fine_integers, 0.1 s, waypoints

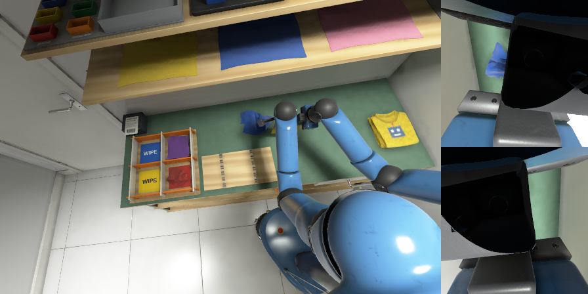R 539 70 195, 31 8 -95, 95 -9 31, 3. L 548 157 196, 29 -13 -95, -95 9 -31, 4. Base. Camera 112 388 1044, 39 6 -92, -11 -99 -11
53891,6979,19532,21671,20107,4348,332,54814,15682,19567,-19837,22201,-4507,380,0,0,0

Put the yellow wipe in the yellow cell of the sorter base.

54732,8065,20474,20809,20755,4618,272,54895,17089,20430,-20496,20952,-4789,0,2,-60,-1
